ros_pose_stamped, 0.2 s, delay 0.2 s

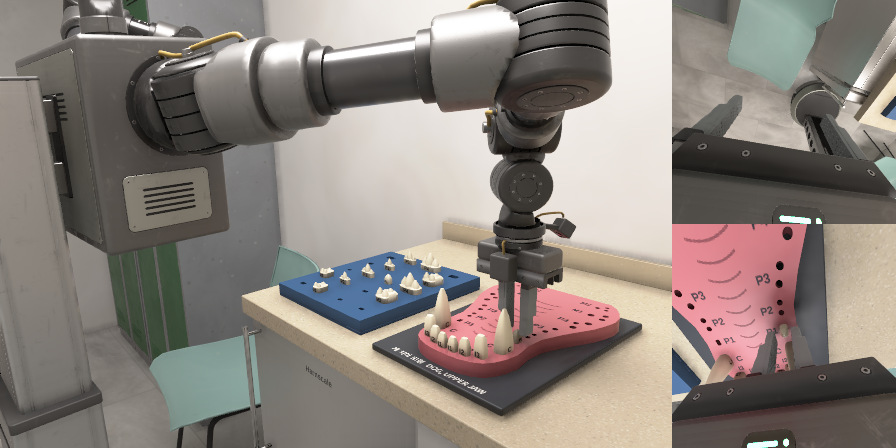R 427 -464 66, 0 0 -100, -6 -100 0, 21. L 414 457 268, 0 0 -100, 0 -100 0, 110. Base. Camera -233 -853 400, 62 75 -23, 76 -65 -5
right_pose: {position: {x: 0.4269, y: -0.4641, z: 0.0656}, orientation: {x: 0.999, y: -0.032, z: 0.001, w: 0.002}}
right_gripper: {position: 0.0210}
left_pose: {position: {x: 0.4139, y: 0.4568, z: 0.2679}, orientation: {x: -1.000, y: 0.001, z: 0.000, w: 0.000}}
left_gripper: {position: 0.1100}
base: {forward: 0.0000, left: 0.0000, turn_left: 0.000}

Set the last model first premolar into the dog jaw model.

right_pose: {position: {x: 0.4367, y: -0.4220, z: 0.0955}, orientation: {x: 0.999, y: 0.053, z: 0.003, w: 0.001}}
left_pose: {position: {x: 0.4135, y: 0.4571, z: 0.2680}, orientation: {x: -1.000, y: 0.001, z: 0.000, w: 0.000}}
